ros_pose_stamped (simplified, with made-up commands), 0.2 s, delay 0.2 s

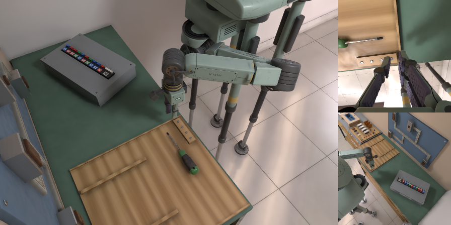R 448 153 91, 0 0 -100, -17 -99 0, 17. Base. Camera 792 680 923, -32 -51 -80, -84 54 -1
pose: {position: {x: 0.4475, y: 0.1532, z: 0.0910}, orientation: {x: 0.997, y: -0.083, z: 0.002, w: 0.001}}
gripper: {position: 0.0173}
base: {forward: 0.0000, left: 0.0000, turn_left: 0.000}

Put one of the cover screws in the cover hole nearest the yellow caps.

pose: {position: {x: 0.4376, y: 0.1615, z: 0.0625}, orientation: {x: 0.998, y: -0.070, z: -0.002, w: -0.001}}
